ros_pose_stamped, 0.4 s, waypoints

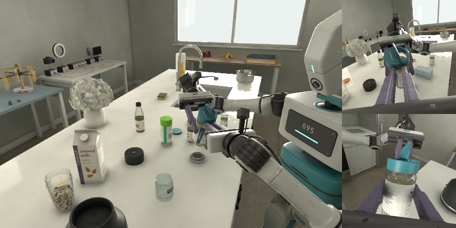R 487 -118 298, 8 91 -42, 100 -8 0, 63. L 493 -64 330, -10 -97 -22, -99 10 0, 15. Base. Camera 818 550 686, -26 -87 -41, -96 30 -1
right_pose: {position: {x: 0.4874, y: -0.1179, z: 0.2976}, orientation: {x: -0.618, y: -0.571, z: -0.398, w: 0.365}}
right_gripper: {position: 0.0628}
left_pose: {position: {x: 0.4926, y: -0.0644, z: 0.3297}, orientation: {x: 0.523, y: -0.578, z: 0.418, w: 0.467}}
left_gripper: {position: 0.0154}
base: {forward: 0.0000, left: 0.0000, turn_left: 0.000}

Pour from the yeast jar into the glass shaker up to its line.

right_pose: {position: {x: 0.4869, y: -0.1158, z: 0.2952}, orientation: {x: -0.621, y: -0.574, z: -0.393, w: 0.362}}
right_gripper: {position: 0.0528}
left_pose: {position: {x: 0.4907, y: -0.0798, z: 0.3438}, orientation: {x: 0.520, y: -0.577, z: 0.420, w: 0.469}}
left_gripper: {position: 0.0152}
base: {forward: -0.0002, left: -0.0001, turn_left: 0.000}
